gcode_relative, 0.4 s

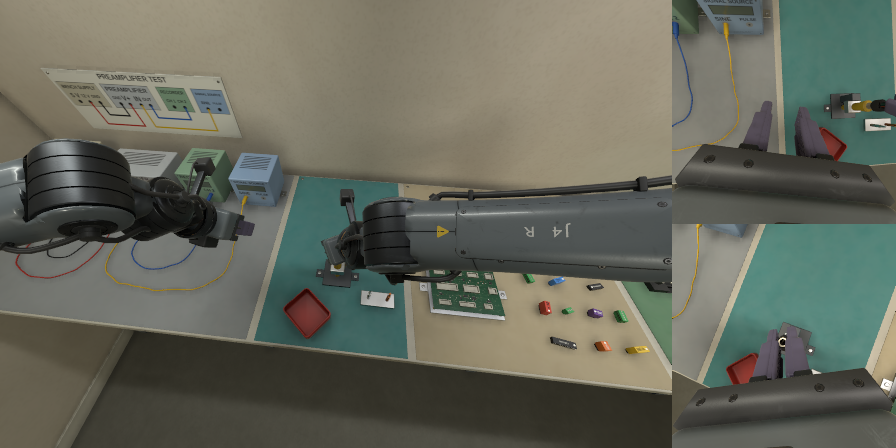R 522 35 177, 48 28 -83, 50 -87 0, 11. L 510 246 232, 49 -10 -87, -20 -98 0, 32. Camera 232 8 664, 58 6 -81, 11 -99 0

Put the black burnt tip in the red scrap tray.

T1 G91 G1 X-0.2 Y-3.7 Z64.8 A0.0 B0.0 C0.0 S0.1
T2 G91 G1 X3.7 Y-55.2 Z1.8 A-0.3 B-0.9 C-3.2 S31.9
